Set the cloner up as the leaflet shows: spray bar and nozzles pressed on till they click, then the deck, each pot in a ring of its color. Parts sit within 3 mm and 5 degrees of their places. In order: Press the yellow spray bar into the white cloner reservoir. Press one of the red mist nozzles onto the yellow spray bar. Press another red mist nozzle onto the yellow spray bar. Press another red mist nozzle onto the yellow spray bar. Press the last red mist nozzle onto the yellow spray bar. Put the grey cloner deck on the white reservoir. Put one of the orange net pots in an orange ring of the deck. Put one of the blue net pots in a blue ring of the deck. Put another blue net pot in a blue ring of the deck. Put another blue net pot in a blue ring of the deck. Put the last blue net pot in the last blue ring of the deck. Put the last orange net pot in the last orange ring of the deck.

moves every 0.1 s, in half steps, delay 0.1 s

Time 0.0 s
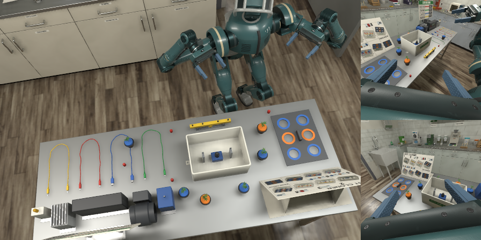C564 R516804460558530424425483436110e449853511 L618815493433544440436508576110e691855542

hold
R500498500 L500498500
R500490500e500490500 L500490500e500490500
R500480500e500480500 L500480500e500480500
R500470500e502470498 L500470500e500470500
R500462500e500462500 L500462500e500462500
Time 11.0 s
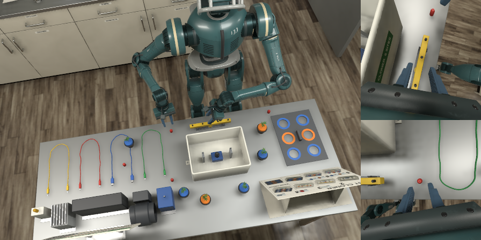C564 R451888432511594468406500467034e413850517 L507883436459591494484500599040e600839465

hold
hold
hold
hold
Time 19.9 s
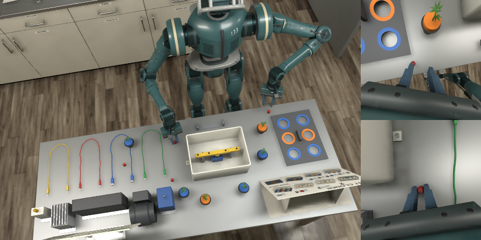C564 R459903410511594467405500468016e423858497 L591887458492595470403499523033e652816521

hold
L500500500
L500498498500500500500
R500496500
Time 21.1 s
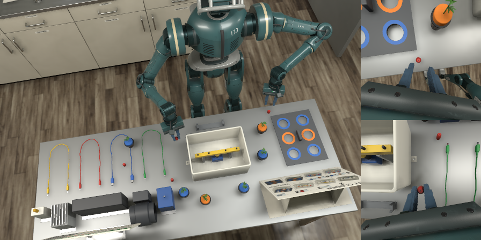C564 R465872403512594468407500464016e421853482 L594889460494595470402500519033e653815523

R582440467500490498500e517456409
R598464469500488498500e541472420
R608486474500486498500e554480429
R610500476500486500500e560484437
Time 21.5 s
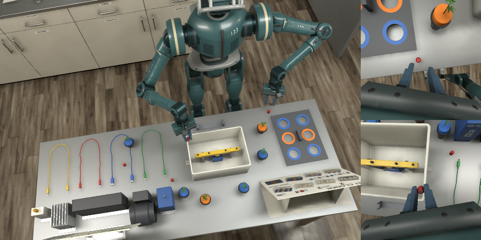C564 R483861397515594469410500457016e425844463 L594889460494595470402500519033e653815523

R611510478498490500500
R611514478498494498500
R609518480500496498500
R607520480500496500500
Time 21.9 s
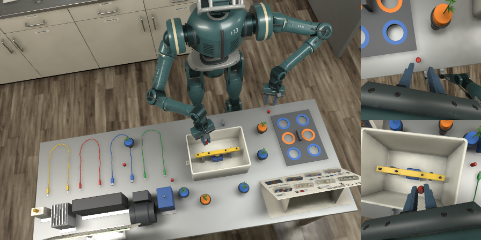C564 R506863392517594470413500451016e440842451 L594889460494595470402500519033e653815523

R601520482498496500500
R591520483498496500500
R561520489
R532522496500498498500
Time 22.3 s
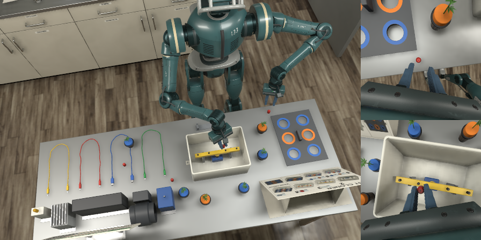C564 R527868389517594471414499448016e457841445 L594889460494595470402500519033e653815523

R510516499
hold
hold
hold
R496516496
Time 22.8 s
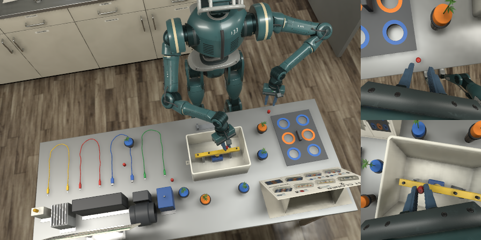C564 R529870388518594471415500448016e460842445 L594889460494595470402500519033e653815523

R492532494
R492536496
R498528498e501514512
R500524500
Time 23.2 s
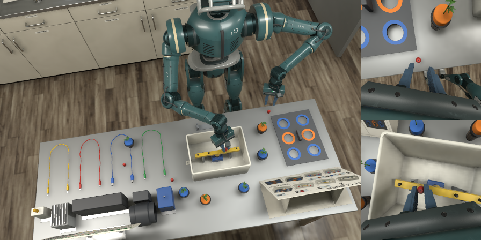C564 R528875387518594471415500448016e459843446 L594889460494595470402500519033e653815523

R500528500
R498526500
hold
R498518500502500502500
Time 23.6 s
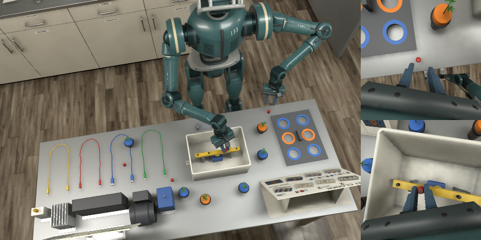C564 R528877387519593470415500448016e459844448 L594889460494595470402500519033e653815523

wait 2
R498508500
R498498500
R498496500
hold
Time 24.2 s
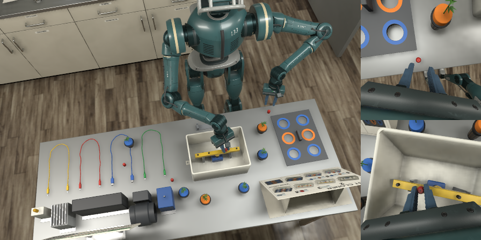C564 R528877387518594471415500448016e459844448 L594889460494595470402500519033e653815523

hold
R500498500500500500514 L500500500
R500500500500500500511
hold
hold
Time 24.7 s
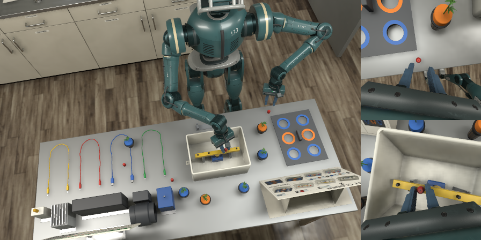C564 R528877387518594471415500448026e460844447 L594889460494595470402500519033e653815523

hold
hold
R500480500 L503520486
R496462500500502500500 L505540474
R478458499500508500500 L505554476
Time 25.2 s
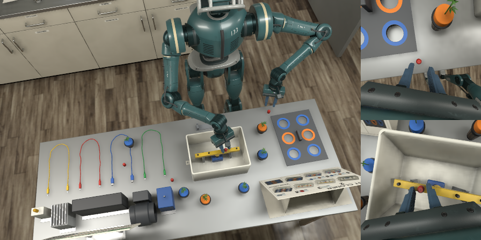C564 R528874387518594471415500448027e460844447 L595892458494595470402500519033e652816522

R454466501500514500500e462488496 L503558486498498500500
R424464504500516500500e434482498 L500550494
R404462505500516500500 L500534500500500500467
R394464504500518500500 L500518500
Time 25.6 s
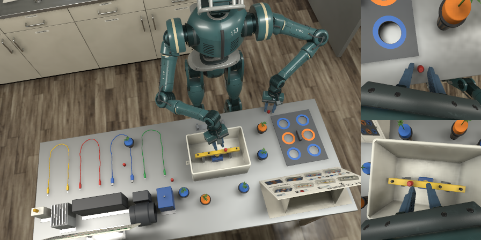C564 R516866388515594469410500456027e452841446 L595903456494595470402500518033e650822520

R394472502500520500507
R388482500500520502500
R388492496500522502500
R386504494500524500500
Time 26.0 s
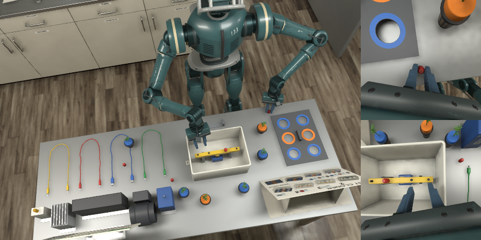C564 R493861388510594466405499469034e435838450 L595904456494595470402500519016e649823520

R388512490500526500500
R389520488500528500500
R391526488500528502500e452496541
R390530490500528502500e458498542
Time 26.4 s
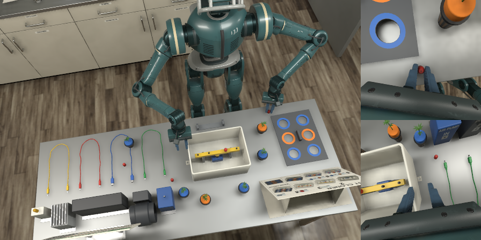C564 R469864386504593465401500489034e422836458 L595904456494595470402500519016e649823520

R390532490498530502500
R388532490498530500500
R392532492498528500500
R390532494500526500500
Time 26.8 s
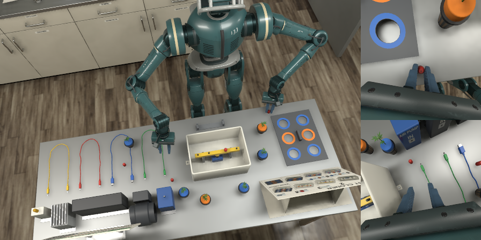C564 R446870383496593464400500510034e413835467 L595904456494595470402500519016e649823520

R392532494500526502500
R390532494500526502500
R392532494498526502500
R390532494498524500500
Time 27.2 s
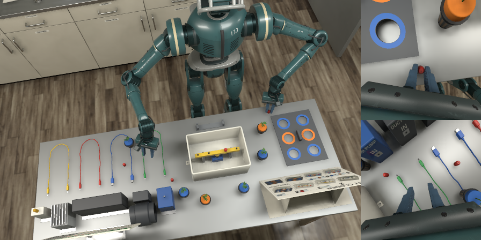C564 R423877382489593465404500528034e407832472 L595904456494595470402500519016e649823520

R390534494498524500500
R392532494500522502500
R398532494500522502500
R416526493498518502500
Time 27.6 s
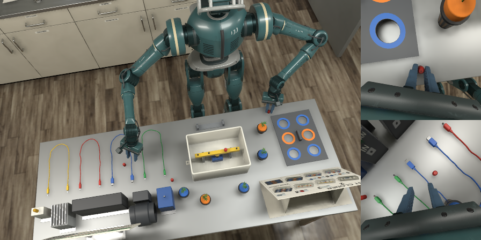C564 R401884381483593467410500544034e405830474 L595904456494595470402500519016e649823520

R438520495498512500500
R468510498500506500500
R490502499
hold
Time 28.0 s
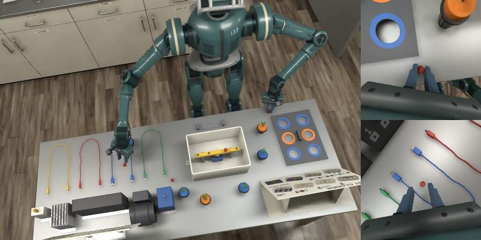C564 R390888380481593468414500551034e406830472 L595904456494595470402500519016e649823520

hold
hold
hold
L500484498
L496468496500502500500
